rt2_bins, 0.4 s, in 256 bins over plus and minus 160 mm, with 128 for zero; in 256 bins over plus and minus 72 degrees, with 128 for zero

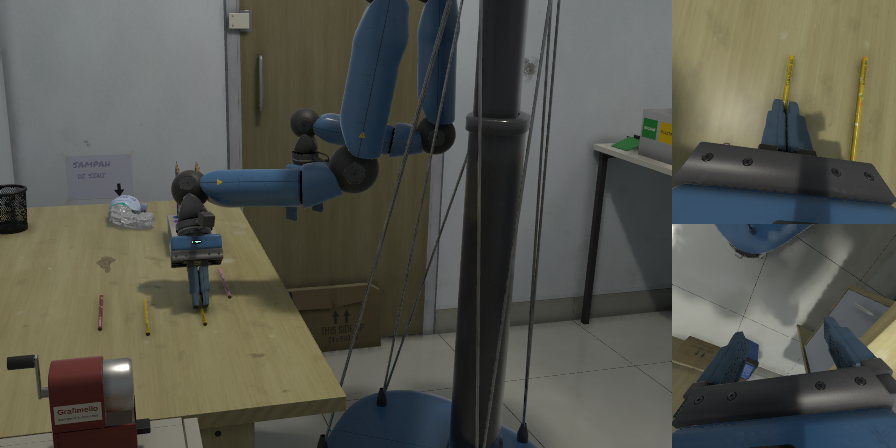R 363 -139 41, 0 0 -100, 32 95 0, 94. L 353 443 18, -31 48 -82, 83 55 1, 6. Base. Camera -309 1665 576, 30 -91 -28, -95 -31 1

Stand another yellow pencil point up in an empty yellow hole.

0 128 128 128 128 128 128 0 131 123 140 125 126 128 254 128 128 128
